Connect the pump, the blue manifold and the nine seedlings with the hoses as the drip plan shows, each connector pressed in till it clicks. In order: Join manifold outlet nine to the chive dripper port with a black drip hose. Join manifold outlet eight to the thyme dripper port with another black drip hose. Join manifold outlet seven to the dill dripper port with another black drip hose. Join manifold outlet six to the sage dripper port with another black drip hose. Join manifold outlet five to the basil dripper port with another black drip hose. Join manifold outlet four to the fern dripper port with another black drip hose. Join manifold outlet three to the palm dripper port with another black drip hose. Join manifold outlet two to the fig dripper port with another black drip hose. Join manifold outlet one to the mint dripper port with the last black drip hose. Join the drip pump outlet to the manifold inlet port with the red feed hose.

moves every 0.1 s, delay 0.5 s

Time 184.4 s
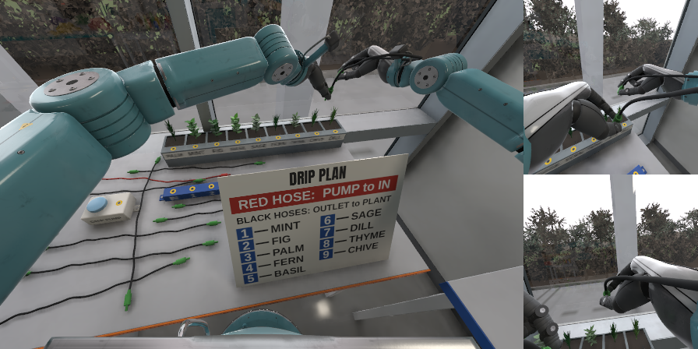C551 R559557392428556541527469591001t515536625i516559625m507545563e612549283 L543560370571570505499508400002t514466624i516441625m507456565e447536305 E500550

R500507501e499513501 L500506500e501517502
R500513501e498526502 L500513501e501533504
R500521501499500500500e499534503 L500521502499500500500t502494499i501506498e502541505
R500525501e499536503 L500524502t502495499e502543505
R500527501e499537503 L501526500e502544504
R500525501e500534503 L501526500i500505498e502541504
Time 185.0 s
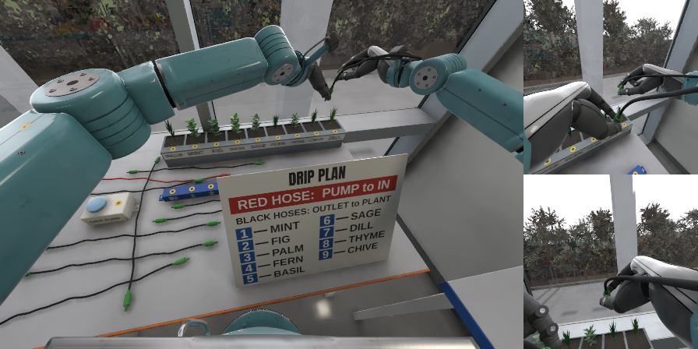C551 R559557392428556541527469591001t515536625i516559625m507545563e612549283 L543560370571571505499508400002t514466624i516441625m507456565e447536305 E500550

R500523500e501531503 L500523500e501536505
R500522500e501529503 L500521501e501534505
R500519500e501528503 L500519500e501532505
R500520500e501528503 L500520500e501532505
R500520500e501528503 L500520500t500494498e502532505
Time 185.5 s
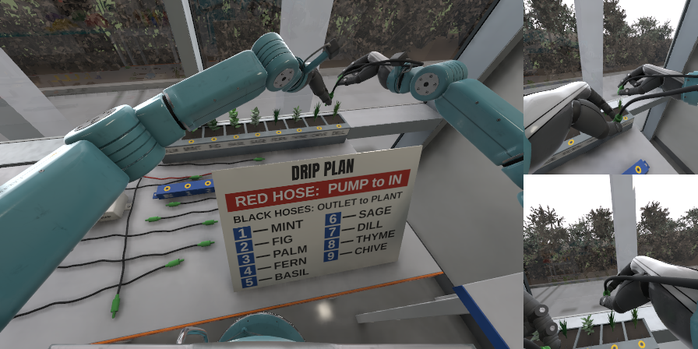C551 R559560388428557541527469591001t515536625i516559625m507545563e611556280 L543563366571571504499507400002t515466625i516442625m507456565e447547303 E500550

R500521500e501528503 L500521500e503533505
R500520500e501527503 L500520500e503532505
R500518500e501526504 L501519500e503531505
R500519500e501528504 L500520499e504533504
R500520500e501529504 L500520499e505534504
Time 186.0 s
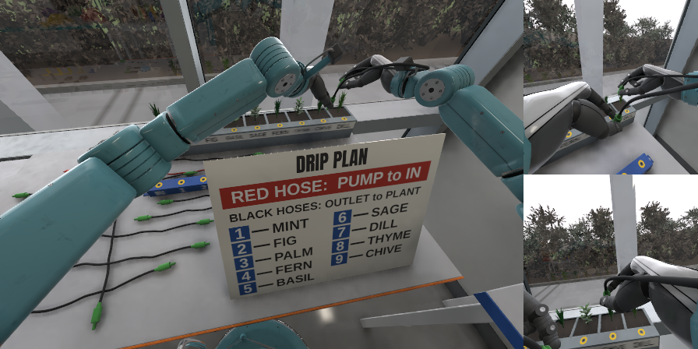C551 R559560383428557541527469591001t515536625i516559625m507545563e612560276 L543563362571571504499507400002t515466625i516442625m507456565e448554301 E500550

R499519499e500530504 L500518500e507535504
R499514499e500529505 L500514499e509533504
R500509499e499524505 L501509498e510528502
R500502499501500500500e498514503 L500503499501500500500e509517499
Re498505500
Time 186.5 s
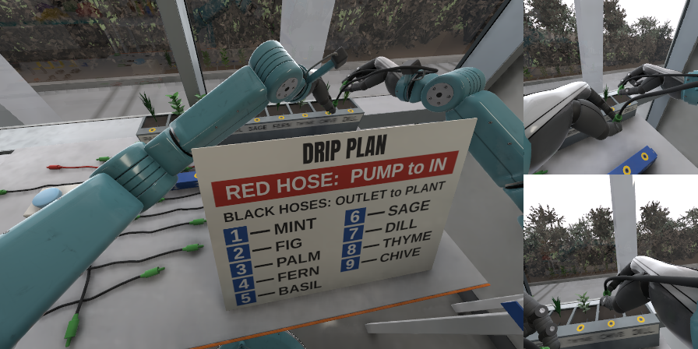C551 R559559378428557541527469591001t515536625i516559625m507545563e612564273 L543562356571571504499507400002t515466624i516441625m507456565e450560298 E500550

R500499499
Lt499495499
hold
hold
R501499503495501500500 L505503496496502496500e498501500
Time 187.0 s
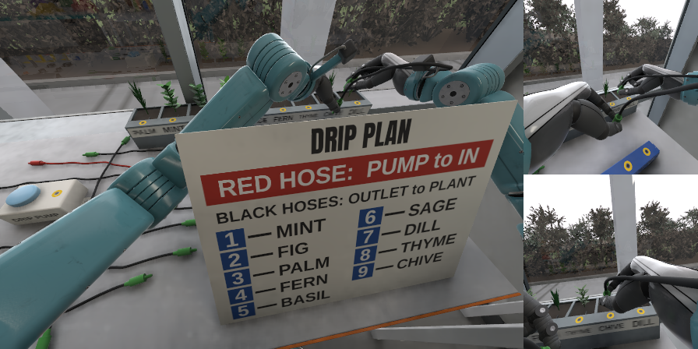C551 R559555373428556541527468591001t515536625i516559625m507545563e612568270 L543558351571570505499508400002t515466624i516441625m507456565e454566294 E500550

R502497507490502500500 L510506492493504492500e495501501
R502496511487502499500 L516510492491504491500e496499501
R502496512488502499500 L519512492491503492500e499496502
R501497508493501499500 L514508495495502495500e500497501
R501499503 L505503498t501494498e500499500
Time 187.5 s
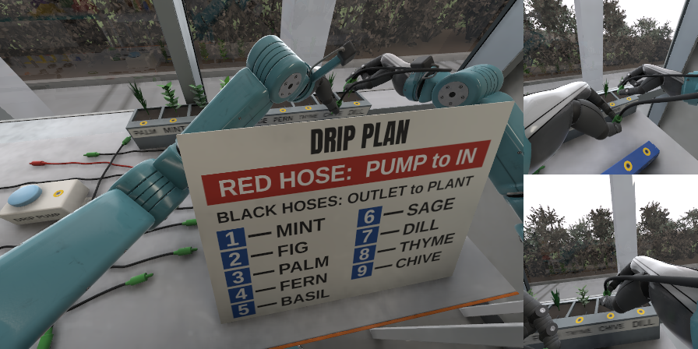C551 R559556373428557541528469591001t515536625i516559625m507545563e612569270 L543559351571570504498507400002t513466625i516442625m507456565e454567294 E500550

L501500500500500499500
L500500500
hold
hold
hold
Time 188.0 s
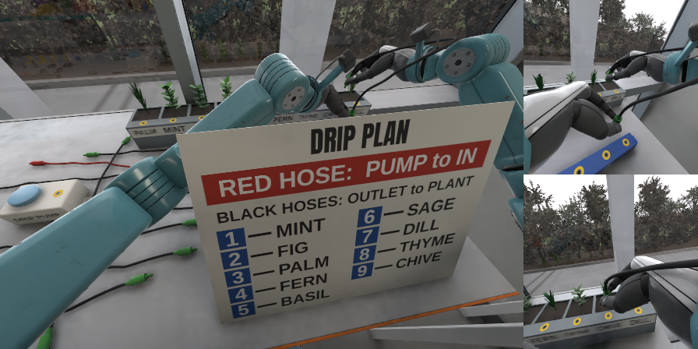C551 R560554377430563532530485594001t515536625i516559625m507545563e608562278 L551563347579561492493495400002t513466625i516442625m507456565e453566295 E500550

Le497496502
Le491487507
Le485478510
Le484473511
Le485470509
L500500500e488469507
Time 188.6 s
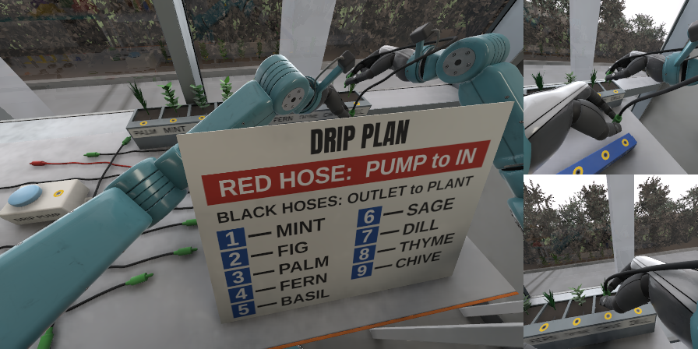C551 R560554377430564532530485594001t515536625i516559625m507545563e608562278 L551563347580560492493495400002t513466624i516442625m507456565e453566295 E500550

Le490468506
Le492468505
Le495473503
hold
hold
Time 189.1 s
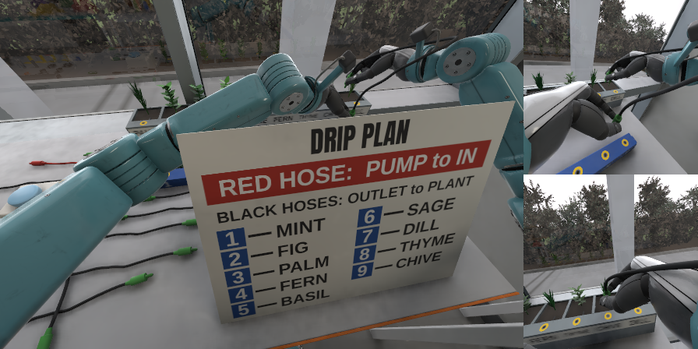C551 R560554377430564532530485594001t515536625i516559625m507545563e608562278 L551563347580560492493496400002t513466624i516442625m507456565e446555299 E500550

hold
hold
hold
Re505492498
Re510485497
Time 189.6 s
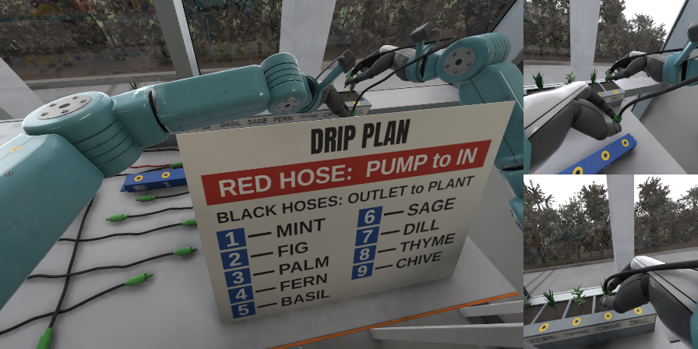C551 R560554377430564532530485594001t515536625i516559625m507545563e608562278 L551563347580560492493496400002t513466624i516442625m507456565e443541301 E500550

R500499500e512481496
Re511481496
Re510480496
Re509481496
Re506484498
hold
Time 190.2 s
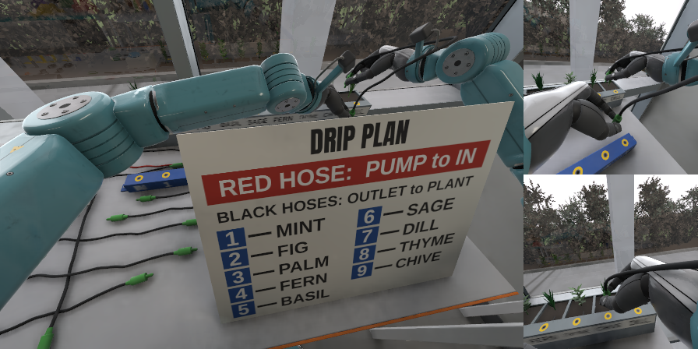C551 R560554377430564532530485594001t515536625i516559625m507545563e610559277 L551563347580560492493495400002t513466624i516442625m507456565e443541301 E500550

hold
hold
hold
R502499507494501500500 L511507497495499497500
R503500513488502500500 L522514495491498493500
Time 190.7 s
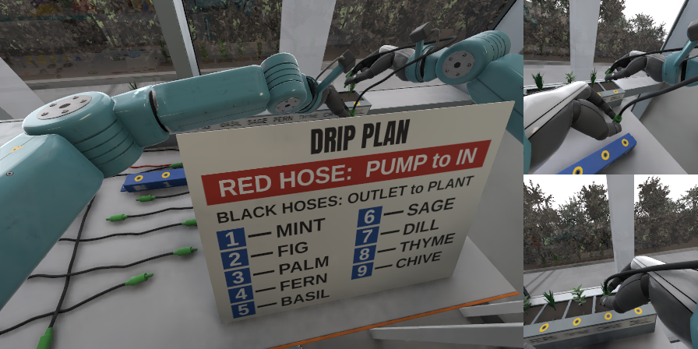C551 R560554377430564532530485594001t515536625i516559625m507545563e615550275 L551563347580560492493495400002t513466624i516442625m507456565e443541301 E500550

R501509513488502499500 L525522497491497492500e520516497
R500519509490502499500 L520527499493496493500e517511497
R498524506494501499500 L513529499496496496500e513512497
R497524504 L508526500e509514497
R497516502499500500500 L504517500e505510498
hold
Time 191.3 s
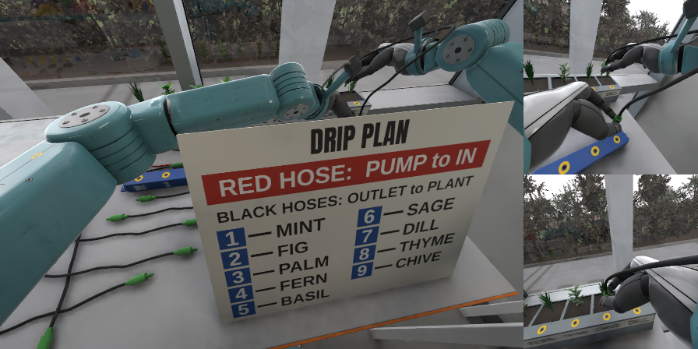C551 R561554380430567527531495595001t515536625i516559625m507545563e612547278 L557566345583554489495488401002t514466624i516442625m507456565e447544301 E500550

L500500500500500500500
hold
hold
hold
hold
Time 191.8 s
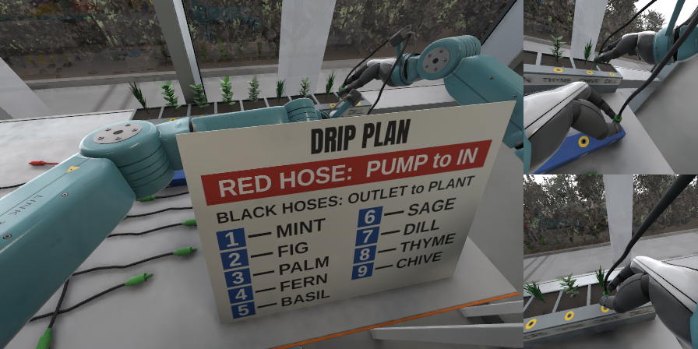C551 R559565383431569522532503595001t515536625i516559625m507545563e608549281 L563578345586549489498483402002t514466624i516442625m507456565e453551299 E500550

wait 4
Lt502494498i501504499
hold
hold
R496505501499500498500 L505505500502500507500
R492509503497500497500t502520492i503482493 L509509500504500513500t501491498i501508498
R493510503497500497500t503526489i504477490 L508509500504500511500t501488496i501512496m500499499
R496508502i504476490 L504508501503500506500t501489497i501511496
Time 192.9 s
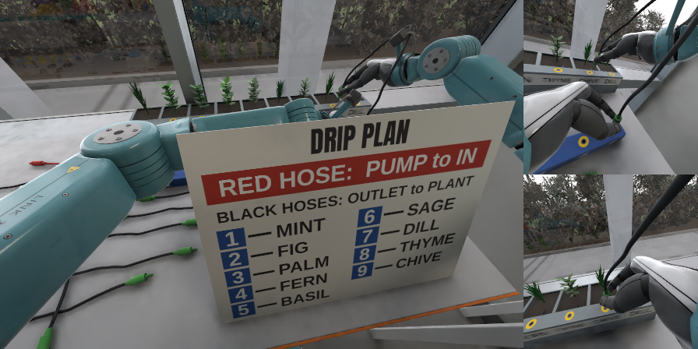C551 R560565383431569522533502595001t515536625i516559625m507545563e608549282 L563578345586549489498483402002t514466624i516441625m507456565e453551299 E500550

R498507501i504476489 L501508500501500503500
R499507500t505524490 L501507499m500500499
R500507500 L500506500
R500506500 L500505501
R500507500 L500504501
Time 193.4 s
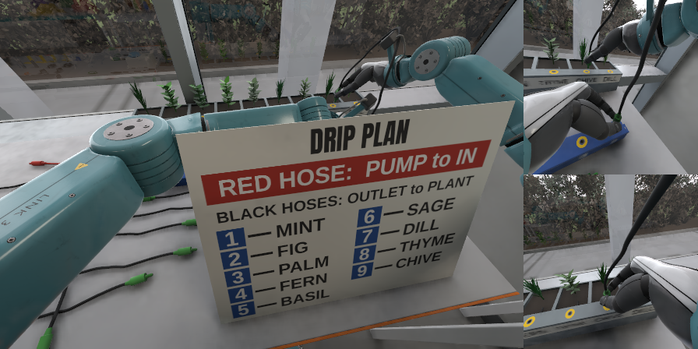C551 R557568383433572520533504594000t515537624i516559625m507545563e606549283 L565581345579560492500487401001t515465624i516441625m507456565e458548298 E500550

R500508500 L500505500
R501508500t507524490 Lt501486496i502512496
Lt501483494i503515494
R501508500 Lt501481493i503517493
Lt501479492i503520492
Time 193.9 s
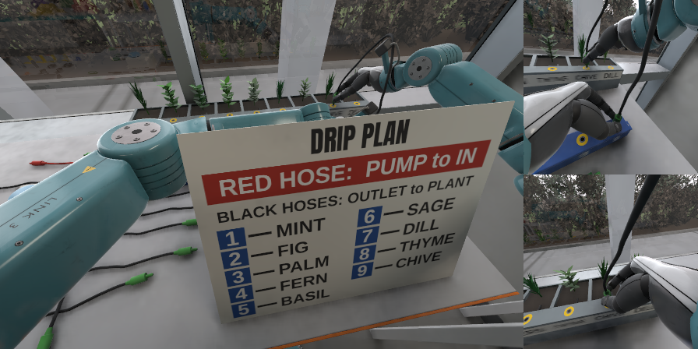C550 R557570384434572520533504594000t513537624i517559625m507545563e606550284 L565585346578562492500488401001t515465624i516442625m507455563e460549298 E500550

Lt501476490i503522490
Rt507525489 L500504500t501475490i504523490
L500507500
L500507501t502476490
hold
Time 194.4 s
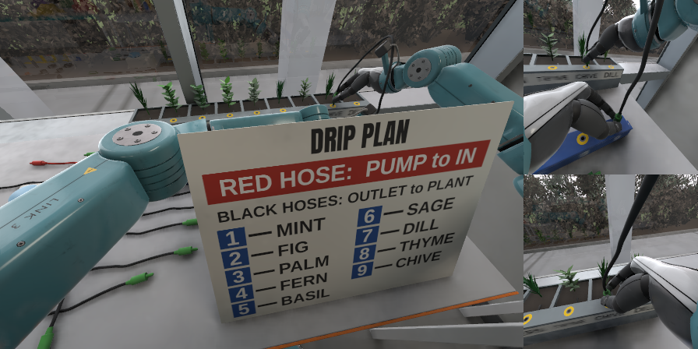C550 R557570384433572521533503594000t514537624i517559625m507545563e606551284 L565585346578562492500488401001t515464624i516442625m507455563e460550298 E500550

Rt507524490 Lt506486494i501513494
Lt504506503i497493503m499501511
Lt504503503i498496503
Lt504501502i499498502
Lt502498501i500503501m500500503
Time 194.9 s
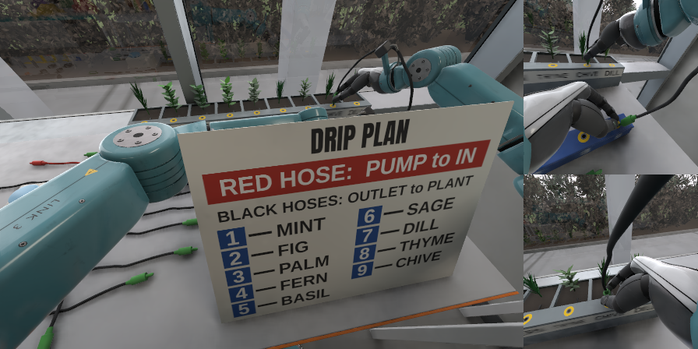C550 R557570384433572521533503594000t514538624i517559625m507545563e606551284 L565587345578562492500488401000t511456621i519450622m507455563e460551298 E500550

R500501501500500500500 Lt501495499i501506498
Lt502485494i503516493m500500497
R500501500 Lt504475489i505525488
Lt504474488i505525488m500500497
Lt504476488i505524488m501500497
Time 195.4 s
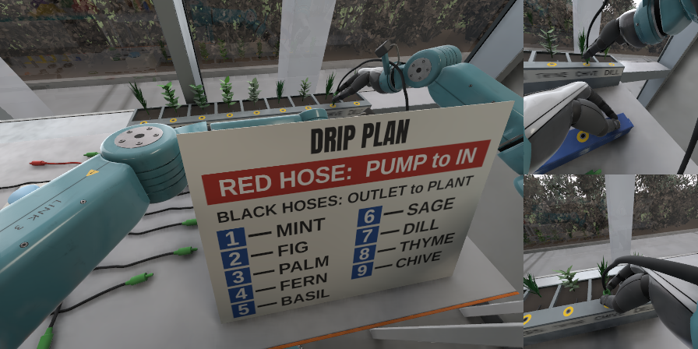C550 R557570384433572521533503594000t515537624i517559625m507545563e606551284 L565587345578562492500488401000t514459624i516445626m506456573e460551298 E500550

Lt503482491i504518491m501500497
Lt503491496i503510496m500500497
Rt499518491i503483492 Lt502499499i501501500m500500497
Lt502500499i501500500m500500497
Rt496498502i499503503m500499511
